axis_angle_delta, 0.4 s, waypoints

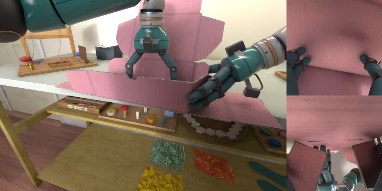R 519 11 809, -3 85 -52, -100 -3 0, 126, tips 0 -98 128, 12 89 137, -12 101 130. L 553 116 798, 5 0 -100, -9 100 -1, 111, tips 0 64 145, 12 -67 146, -12 -60 147. Base. Head 17 25. Camera 182 27 935, 86 26 -43, 29 -96 0

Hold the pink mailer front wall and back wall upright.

right position: 0.3 0.3 0.5; rotation: 0.92 -0.06 -0.39 1.5; thumb: 0.0 0.1 0.1; index: 0.0 -0.6 0.4; middle: 0.0 -0.3 0.3
left position: -0.2 0.1 -0.9; rotation: 0.77 0.41 0.50 0.4; gripper: 9.5; thumb: 0.0 -0.3 0.1; index: 0.0 0.7 0.1; middle: 0.0 -0.1 0.0
base: 0.0 0.0 0.0
head: -0.1 0.0
